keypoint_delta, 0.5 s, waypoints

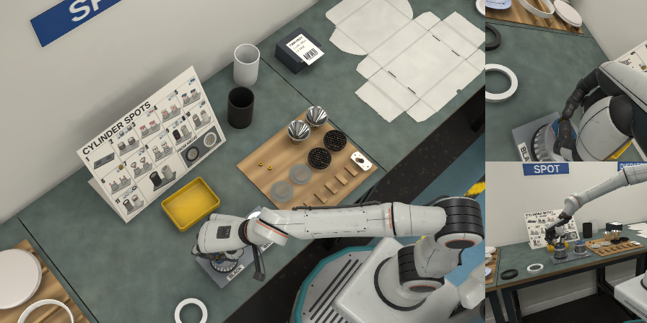R -10 1479 440, 0 100 0, -99 0 16, 0, tips 25 53 154, 27 80 157, 9 64 89, -14 60 80, -31 59 73. Base. Camera 1566, 4 89 45, 100 -4 0

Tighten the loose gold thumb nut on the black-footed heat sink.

R501502498500500490501500515t502514494i502486492m500499500r499502499l501500500 B500500500
